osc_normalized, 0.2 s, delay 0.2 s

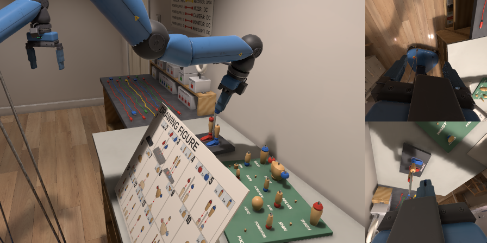R 361 -635 976, 17 30 -94, -86 51 0, 5. L 512 14 1061, 0 0 -100, 0 -100 0, 94. Base. Camera -553 -503 1325, 91 0 -41, 1 -100 3

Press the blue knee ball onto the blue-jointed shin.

[0.075, -0.014, 0.045, -0.010, 0.000, -0.039, 1.00, 0.000, 0.000, 0.000, 0.000, 0.000, 0.000, -1.00, 0.000, 0.000, 0.000]
